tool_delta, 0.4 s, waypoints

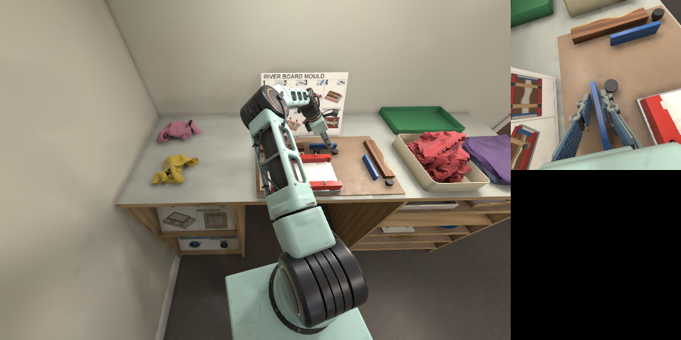R 352 624 685, 57 82 1, 3 -1 -100, 22. Base. Camera 670, 0 77 64, 100 0 0

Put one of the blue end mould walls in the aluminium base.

R498500502501500501478 B500500500
